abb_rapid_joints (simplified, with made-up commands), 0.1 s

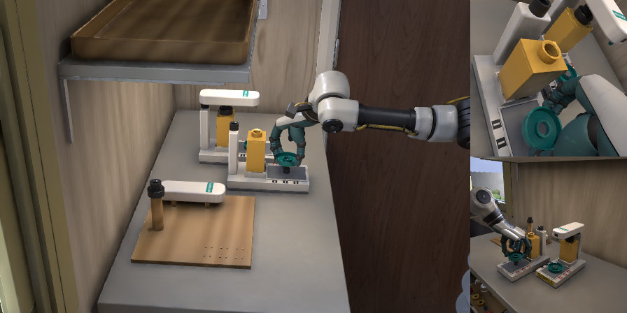R joints 3 45 93 17 -71 53, 436 -544 79, 0 1 -100, 69 -73 -1, 51, tips 15 14 124, 23 80 125, 6 80 125, -10 42 56, -22 42 51. Torso joints 437. Base. Camera 490 676 715, 5 -88 -47, -100 -7 2
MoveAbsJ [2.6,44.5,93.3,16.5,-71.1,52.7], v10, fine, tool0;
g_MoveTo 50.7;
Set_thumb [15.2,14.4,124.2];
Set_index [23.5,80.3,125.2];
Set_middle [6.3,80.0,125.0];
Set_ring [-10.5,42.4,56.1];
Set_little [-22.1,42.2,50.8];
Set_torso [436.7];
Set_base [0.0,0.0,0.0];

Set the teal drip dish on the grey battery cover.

MoveAbsJ [2.6,43.7,92.5,15.8,-70.4,52.4], v40, fine, tool0;
g_MoveTo 35.7;
Set_thumb [16.2,32.1,121.3];
Set_index [22.5,70.5,124.2];
Set_middle [6.3,71.4,123.1];
Set_ring [-10.7,42.6,56.0];
Set_little [-21.7,42.2,50.7];
